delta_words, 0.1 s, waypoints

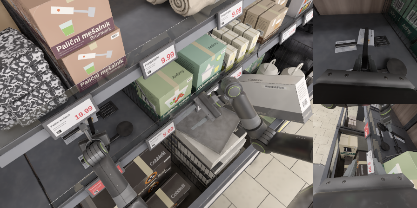R 88 793 473, -73 61 -30, -60 -38 70, 50. L -318 849 457, -33 62 71, 91 0 42, 17. Camera 2039, -5 81 58, 100 6 0

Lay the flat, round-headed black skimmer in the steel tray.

R right 0 tipaway 0 L right 14 up 3 near 15 cw 3 tipright 1 close 17
